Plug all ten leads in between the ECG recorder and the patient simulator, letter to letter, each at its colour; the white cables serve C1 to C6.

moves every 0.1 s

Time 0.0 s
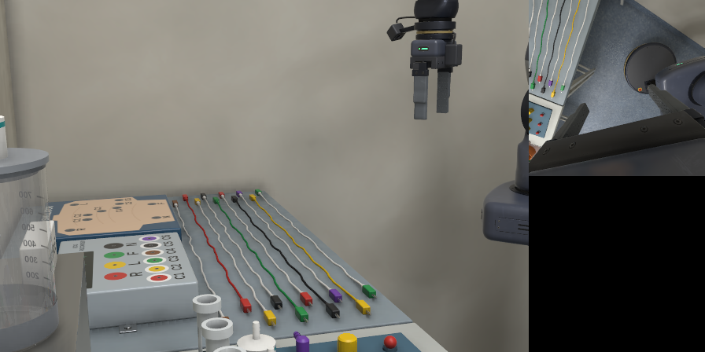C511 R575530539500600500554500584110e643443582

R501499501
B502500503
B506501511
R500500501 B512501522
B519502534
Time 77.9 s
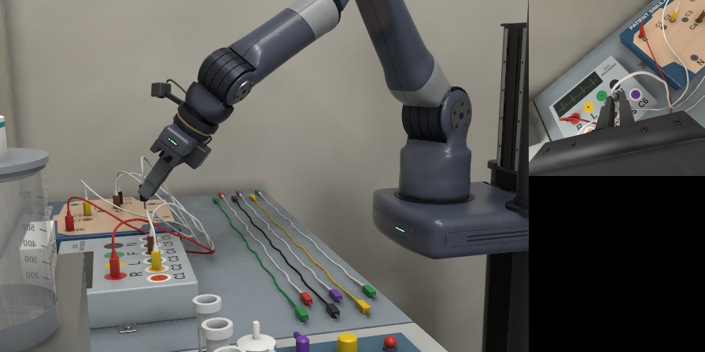C511 R452559509440579513521500598011e543465545

R506531503
R505522503
R503512502
hold
hold
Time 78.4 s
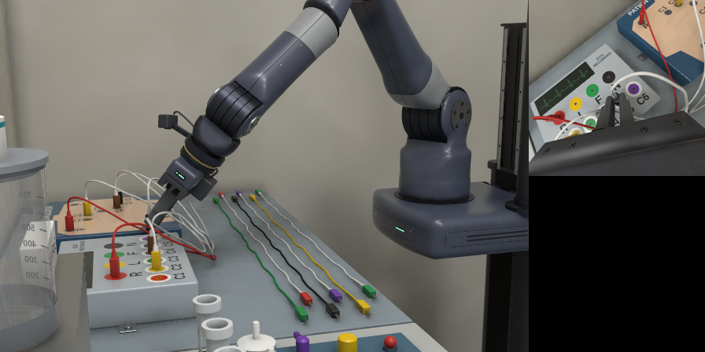C511 R454569510440579512520500598011e540468542

hold
hold
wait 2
R501503501
R501507501
R501509501
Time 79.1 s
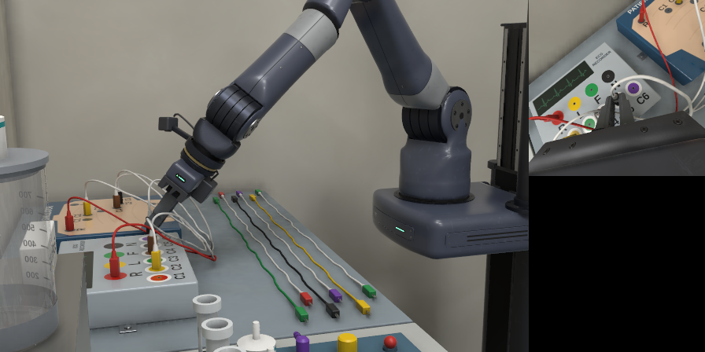C511 R454571510440579512520500598011e540469542

R501509501
R500511501
R501514501
R501513501
R501513501
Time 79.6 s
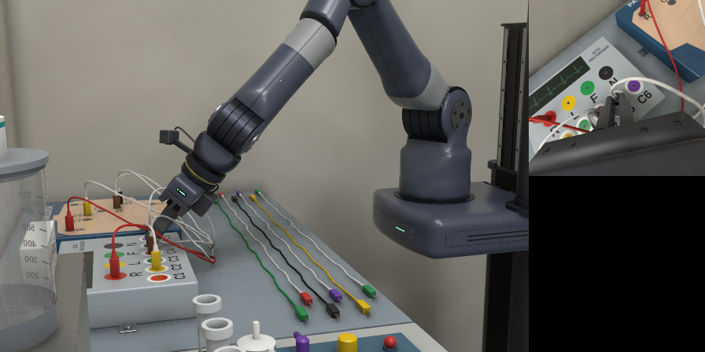C511 R454576509439578512520500598011e538471540

hold
hold
R501503502
R501497502
R501496502
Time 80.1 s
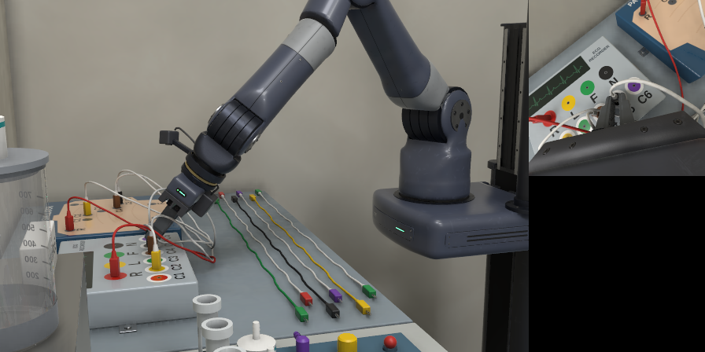C511 R454576509440579512520500598011e538471540

hold
R502496501
hold
R502496501500500501510
R501497501500500501507
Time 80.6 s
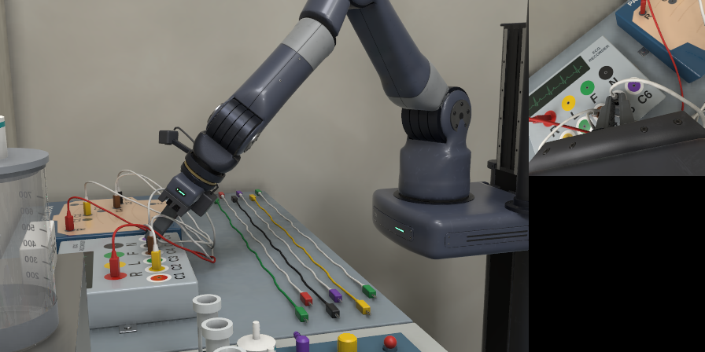C511 R454575509439579512520500598015e538471540

R501499501
hold
R502498501
R509487500
R517477498499501499500
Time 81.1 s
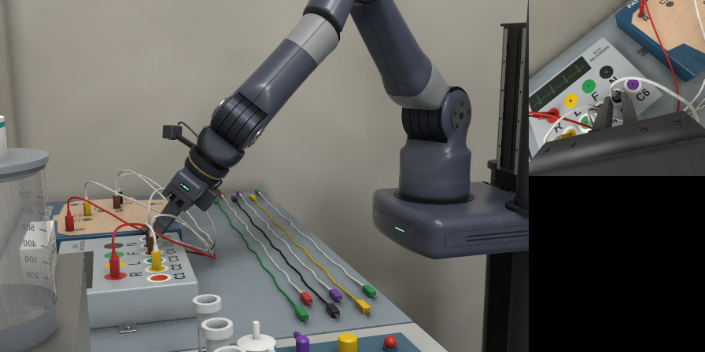C511 R456572509439579512520500598017e539470541

R523470496494504494503
R527468495489508489500
R529471494486511485500
R531477491484513483500
R533483488483513482500
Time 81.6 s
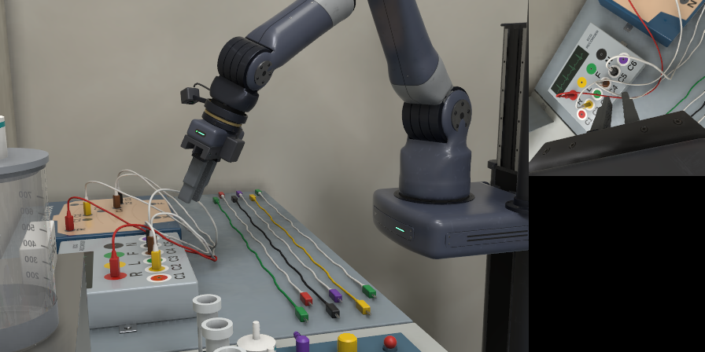C511 R472558505461592501539515591020e549459548

R534488486483513482500
R535493484482513482500
R535498483482513482500
R534503483483513482500
R533507483483513482500
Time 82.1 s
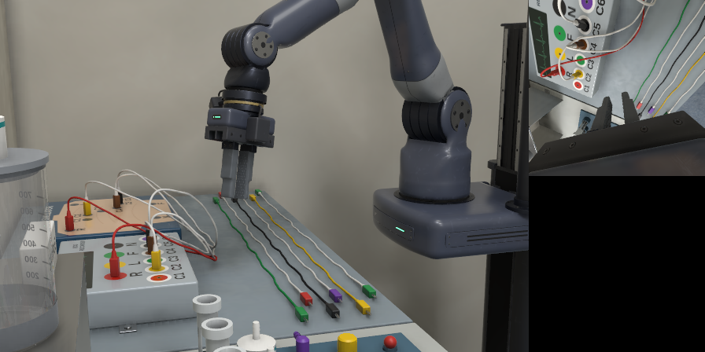C511 R490557495490597476566524571020e553455553

R532511482483513482500
R530515481483513482500
R527518480483513483500
R524521479483513483500
R521524480483513482500
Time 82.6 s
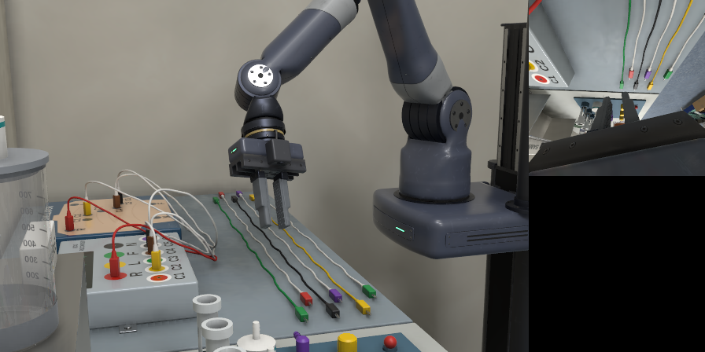C511 R505566484511584447588517545020e549458552

R517526480482513482500
R512528481483513483500
R508529482485512485500
R505527485489509490500
R504521488494505494500
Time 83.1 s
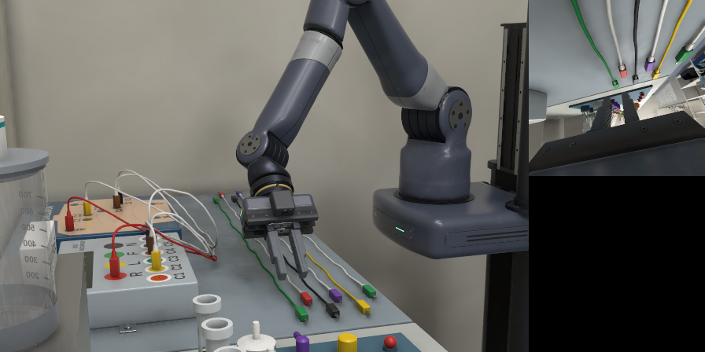C511 R511582474517563425597501524020e536470544

R503510494497502498500
R501502499
hold
hold
R502505494
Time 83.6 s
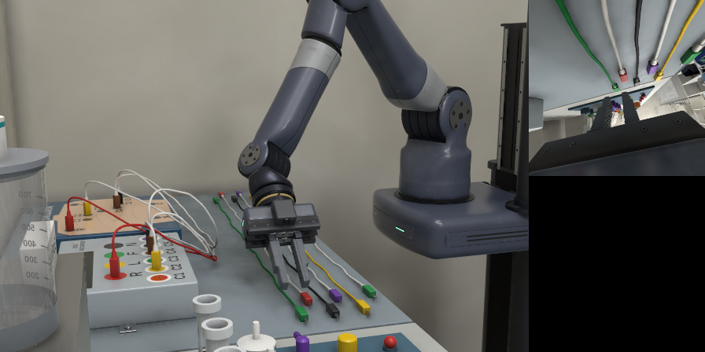C511 R511584472517562423597501523020e534473542

R503510486
R504513484
R504512487
R503509491
R502506495
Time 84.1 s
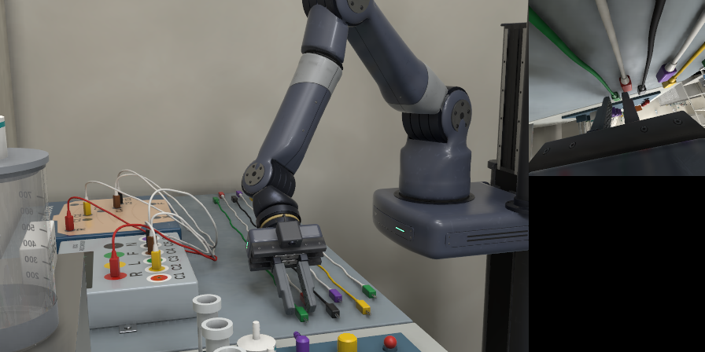C511 R513590465517562424597501523020e533479535

R501502498
hold
hold
R501500501500500499479
hold
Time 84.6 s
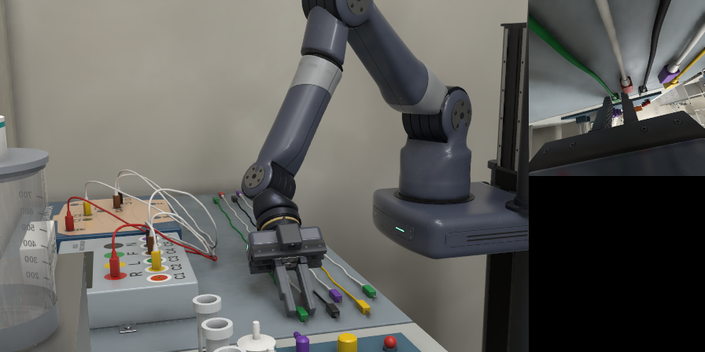C511 R513591465518562423597500523014e533480535

R501499501
hold
hold
hold
R495489505
R490478510501499501500
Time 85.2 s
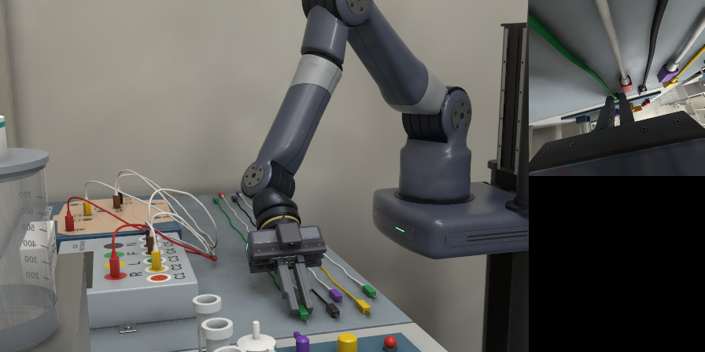C511 R512589465518562424597500523011e533479536

R486467513505497504500
R483460514510495508500
R480455516516492511500
R476452517519491514500
R471453518521490515500
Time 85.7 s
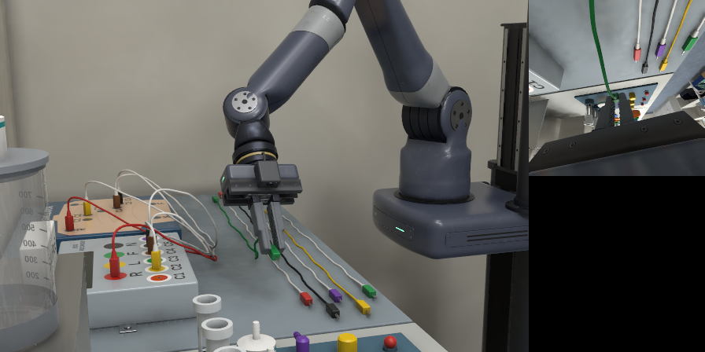C511 R502568473514579441593509534011e543464546

R468456519521490515500
R464463520521491515500
R461469520521491515500
R458475519521490515500
R456481519521490515500
